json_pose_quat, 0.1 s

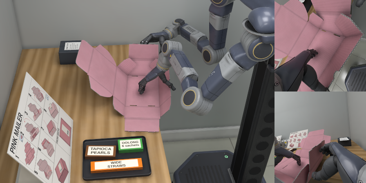R 359 -316 100, 30 81 -51, 91 -9 41, 73, tips 15 3 124, 21 90 126, 4 90 125, -12 91 122, -27 92 108. L 358 -93 27, -21 22 -95, -86 42 29, 96, tips 22 28 114, 22 -122 114, 2 -121 115, -12 -121 113, -28 -117 92. Base. Camera 589 1273 1080, -8 -79 -61, -100 9 1
{"right": {"position": [0.359, -0.316, 0.100], "rotation": [0.175, -0.572, -0.653, -0.464], "gripper": 0.073, "thumb": [0.015, 0.003, 0.124], "index": [0.021, 0.090, 0.126], "middle": [0.004, 0.090, 0.125], "ring": [-0.012, 0.091, 0.122], "little": [-0.027, 0.092, 0.108]}, "left": {"position": [0.358, -0.093, 0.027], "rotation": [0.034, 0.518, -0.842, -0.149], "gripper": 0.096, "thumb": [0.022, 0.028, 0.114], "index": [0.022, -0.122, 0.114], "middle": [0.002, -0.121, 0.115], "ring": [-0.012, -0.121, 0.113], "little": [-0.028, -0.117, 0.092]}, "base": [0.000, 0.000, 0.000]}

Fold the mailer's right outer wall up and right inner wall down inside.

{"right": {"position": [0.390, -0.297, 0.094], "rotation": [0.183, -0.549, -0.665, -0.472], "index": [0.021, 0.091, 0.125], "middle": [0.004, 0.091, 0.125], "little": [-0.027, 0.093, 0.108]}, "left": {"position": [0.364, -0.083, 0.019], "rotation": [0.040, 0.442, -0.877, -0.185], "thumb": [0.014, 0.023, 0.116], "index": [0.021, -0.119, 0.116], "middle": [0.006, -0.124, 0.114], "ring": [-0.012, -0.117, 0.116], "little": [-0.028, -0.114, 0.095]}}
